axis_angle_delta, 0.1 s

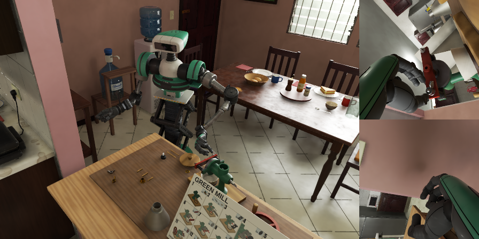R 621 -211 181, 97 24 11, 26 -89 -36, 19, tips 17 23 106, 17 70 107, 6 44 74, -10 40 66, -22 39 59. L 610 496 144, 51 86 1, -84 50 -22, 21, tips 15 -29 125, 23 -65 126, 6 -66 125, -10 -40 66, -22 -39 60. Base. Camera 1707 750 1026, -79 -32 -52, -39 92 4

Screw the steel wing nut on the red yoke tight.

right position: 0.0 0.0 0.0; thumb: 0.0 0.0 0.1; middle: 0.0 0.0 0.0; little: 0.0 0.0 0.0
left position: 0.7 1.2 0.0; rotation: -0.45 0.89 0.11 0.5; gripper: 2.2; thumb: 0.0 0.0 0.0; index: 0.0 0.0 0.0; middle: 0.0 -0.1 0.0; ring: 0.0 0.0 0.0; little: 0.0 0.0 0.0
base: 0.0 0.0 0.0
